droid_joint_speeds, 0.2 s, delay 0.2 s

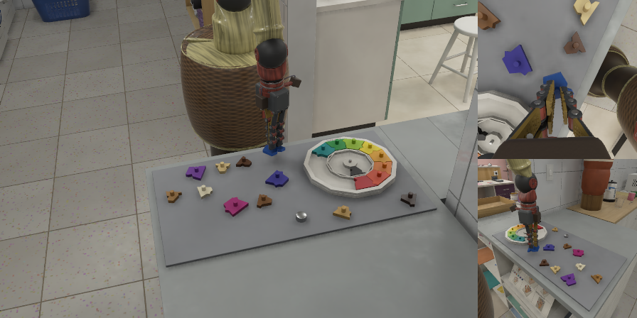R joints 22 7 41 111 0 20 69, 415 -154 78, 1 0 -100, -100 1 -1, 10. Torso joints 316. Base. Camera 1355 -893 922, -67 44 -60, 58 81 -6

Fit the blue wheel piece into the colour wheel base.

[-0.20, 0.07, -0.03, -0.11, -0.01, 0.05, -1.28, 0.95, 0.000, 0.000, 0.000, 0.00]
